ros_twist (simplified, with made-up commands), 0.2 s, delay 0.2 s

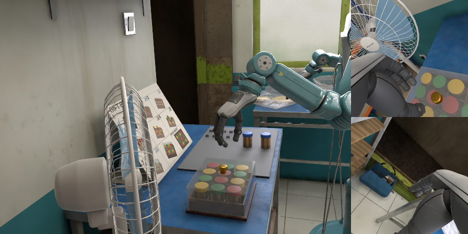R 317 -332 869, -6 0 -100, 100 0 -6, 96, tips 15 -12 123, 21 106 124, 4 106 125. L 414 639 967, 4 -1 -100, -47 -88 -1, 35, tips 15 -22 124, 24 -72 126, 6 -72 125. Base. Camera 160 1509 1300, 41 -87 -28, -91 -41 -6

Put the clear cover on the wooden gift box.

right_twist: {linear: {x: 0.000, y: 0.000, z: 0.000}, angular: {x: 0.00, y: 0.00, z: 0.00}}
right_gripper: {position: 0.096}
right_thumb: {thumb_x: 0.000, thumb_y: 0.000, thumb_z: 0.000}
right_index: {index_x: 0.000, index_y: 0.000, index_z: 0.000}
right_middle: {middle_x: 0.000, middle_y: 0.000, middle_z: 0.000}
left_twist: {linear: {x: -0.070, y: -0.008, z: 0.003}, angular: {x: 0.00, y: 0.00, z: 0.00}}
left_gripper: {position: 0.034}
left_thumb: {thumb_x: 0.000, thumb_y: 0.000, thumb_z: 0.000}
left_index: {index_x: 0.000, index_y: 0.000, index_z: 0.000}
left_middle: {middle_x: 0.000, middle_y: 0.000, middle_z: 0.000}
cmd_vel: {linear: {x: 0.000, y: 0.000}, angular: {z: 0.00}}
